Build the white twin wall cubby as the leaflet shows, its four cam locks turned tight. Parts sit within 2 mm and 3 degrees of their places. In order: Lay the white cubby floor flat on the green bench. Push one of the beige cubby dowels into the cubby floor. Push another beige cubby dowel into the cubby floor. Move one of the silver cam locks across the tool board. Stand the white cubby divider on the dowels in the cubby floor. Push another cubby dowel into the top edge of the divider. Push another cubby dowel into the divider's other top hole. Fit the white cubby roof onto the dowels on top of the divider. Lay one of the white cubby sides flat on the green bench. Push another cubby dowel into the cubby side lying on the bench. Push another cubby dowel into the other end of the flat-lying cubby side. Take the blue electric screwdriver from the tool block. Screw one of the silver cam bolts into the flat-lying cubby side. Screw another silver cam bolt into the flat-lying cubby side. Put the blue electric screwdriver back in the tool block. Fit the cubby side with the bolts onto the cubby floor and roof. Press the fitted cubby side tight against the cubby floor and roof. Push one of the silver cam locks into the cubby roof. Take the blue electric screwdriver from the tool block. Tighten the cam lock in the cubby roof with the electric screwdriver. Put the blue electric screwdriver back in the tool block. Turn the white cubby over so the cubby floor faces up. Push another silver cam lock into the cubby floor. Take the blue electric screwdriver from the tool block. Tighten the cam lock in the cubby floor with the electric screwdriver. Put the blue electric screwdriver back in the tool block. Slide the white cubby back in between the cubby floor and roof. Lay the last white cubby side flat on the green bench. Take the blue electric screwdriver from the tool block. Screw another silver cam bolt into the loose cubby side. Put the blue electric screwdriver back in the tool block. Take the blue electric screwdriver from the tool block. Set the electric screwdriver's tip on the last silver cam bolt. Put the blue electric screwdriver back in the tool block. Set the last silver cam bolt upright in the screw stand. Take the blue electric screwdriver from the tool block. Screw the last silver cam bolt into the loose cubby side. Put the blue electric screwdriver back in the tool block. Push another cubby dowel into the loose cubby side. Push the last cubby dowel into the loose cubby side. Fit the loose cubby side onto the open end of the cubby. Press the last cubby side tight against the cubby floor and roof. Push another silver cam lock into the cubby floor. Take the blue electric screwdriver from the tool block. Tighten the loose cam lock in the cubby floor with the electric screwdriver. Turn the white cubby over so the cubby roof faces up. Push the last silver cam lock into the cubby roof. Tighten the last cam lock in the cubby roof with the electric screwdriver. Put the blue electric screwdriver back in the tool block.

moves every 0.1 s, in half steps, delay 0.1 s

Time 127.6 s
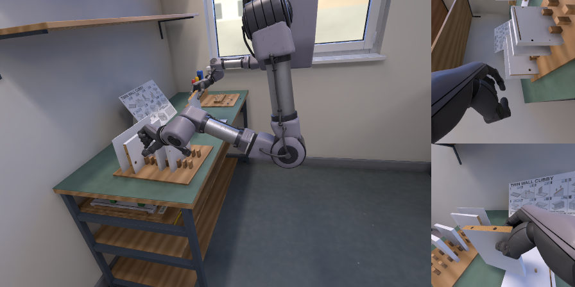C528 R457600596481564426402490517010t515534624i522559625m505557625r488556621l471553609e562557595 L420597440418557500515521404006t516469608i522438610m505457574r489460566l473462559e540587403

B518468501
B513476500
B510482500
B506489500
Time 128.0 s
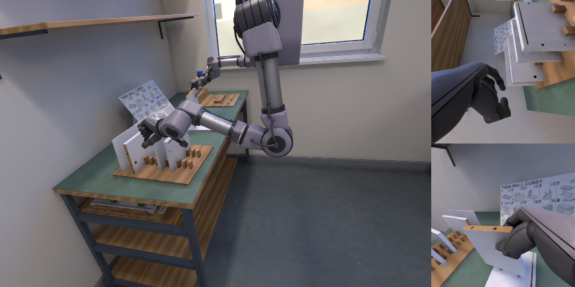C528 R453600609481564426402490517010t515534624i522559625m505557625r488556622l471552609e559557608 L417597453418557499516521404006t516469608i522438610m505457574r489460566l473462559e536588415

hold
hold
hold
hold
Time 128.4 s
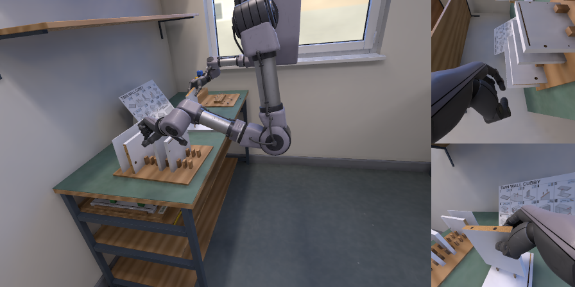C528 R453601609481564426402490517010t515534624i522559625m505557625r488556622l471552609e558557609 L417597453418557499516521404006t516469608i522438610m505457574r489460566l473462559e536587416

hold
hold
hold
R503510508
